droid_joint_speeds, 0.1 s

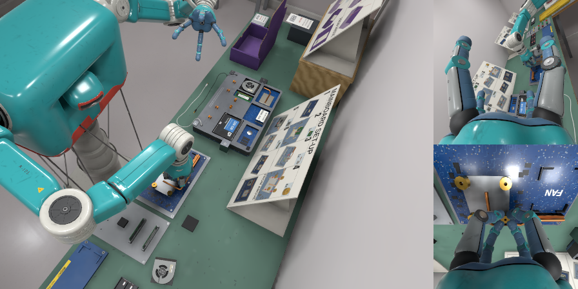R joints 81 35 -74 94 -96 86 -146, 458 -83 38, 0 0 -100, 76 65 0, 10, tips 0 -12 123, 11 0 122, 0 11 123, -12 0 122. L joints 17 58 16 128 -58 55 -118, 380 231 315, 31 -95 -7, -95 -31 5, 126, tips 0 73 123, 73 0 123, 0 -73 123, -73 0 123. Torso joints 377. Base. Camera 661 -440 866, -14 53 -84, 92 37 8

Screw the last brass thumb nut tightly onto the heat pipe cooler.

[0.00, 0.00, 0.00, 0.00, 0.00, 0.00, 0.00, 1.00, 0.000, 0.000, 0.000, 0.000, 0.000, 0.000, 0.000, 0.000, 0.000, 0.000, 0.000, 0.000, 0.00, 0.00, 0.00, 0.00, 0.00, 0.00, 0.00, 0.00, 0.000, 0.000, 0.000, 0.000, 0.000, 0.000, 0.000, 0.000, 0.000, 0.000, 0.000, 0.000, 0.000, 0.000, 0.000, 0.00]
